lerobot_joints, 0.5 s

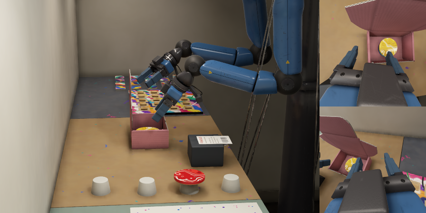R joints 7 -18 118 34 -51 -40, 493 -167 189, 78 35 -53, 41 -91 0, 66. L joints -19 -13 116 -2 -67 7, 463 92 136, 56 -16 -81, -22 -98 4, 85. Torso joints 831. Base. Camera 652 1875 717, -10 -95 -30, -99 11 0
{"right_j1.pos": 6.9, "right_j2.pos": -18.1, "right_j3.pos": 118.0, "right_j4.pos": 34.1, "right_j5.pos": -51.2, "right_j6.pos": -40.5, "right_grip.pos": 70, "left_j1.pos": -19.0, "left_j2.pos": -12.8, "left_j3.pos": 115.7, "left_j4.pos": -2.0, "left_j5.pos": -67.3, "left_j6.pos": 7.5, "left_grip.pos": 90, "t1.pos": 830.8, "forward.pos": 0.0, "left.pos": 0.0, "turn_left.pos": 0.0}

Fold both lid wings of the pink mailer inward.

{"right_j1.pos": 0.1, "right_j2.pos": -11.6, "right_j3.pos": 107.9, "right_j4.pos": 29.3, "right_j5.pos": -44.2, "right_j6.pos": -35.2, "right_grip.pos": 70, "left_j1.pos": -0.8, "left_j2.pos": -10.1, "left_j3.pos": 106.5, "left_j4.pos": 30.1, "left_j5.pos": -45.7, "left_j6.pos": -36.3, "left_grip.pos": 70, "t1.pos": 830.9, "forward.pos": 0.0, "left.pos": 0.0, "turn_left.pos": 0.0}
